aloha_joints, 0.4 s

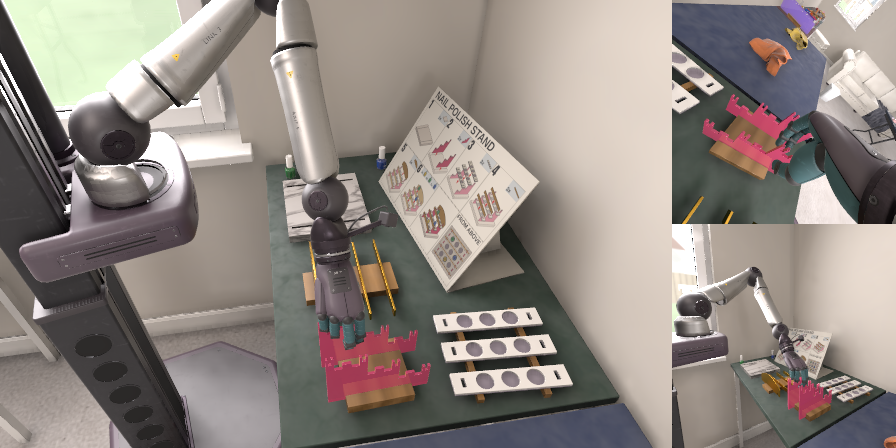R joints -9 62 -45 120 21 5 66, 342 -286 869, 0 0 -100, -20 -98 0, 20, tips 15 29 124, 24 64 126, 6 64 125, -10 40 66, -21 39 60. Torso joints 768. Base. Camera 156 -725 1544, 27 70 -67, 93 -38 -3
[-0.164, 1.086, -0.789, 2.087, 0.370, 0.085, 1.145, 0.21, 0.015, 0.029, 0.124, 0.024, 0.064, 0.126, 0.006, 0.064, 0.125, -0.010, 0.040, 0.066, -0.021, 0.039, 0.060, 0.768, 0.000, 0.000, 0.000]

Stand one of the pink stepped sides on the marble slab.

[-0.163, 1.089, -0.787, 2.086, 0.371, 0.084, 1.146, 0.09, 0.015, 0.034, 0.124, 0.024, 0.057, 0.125, 0.006, 0.059, 0.125, -0.010, 0.040, 0.066, -0.021, 0.038, 0.060, 0.768, 0.000, 0.000, 0.000]
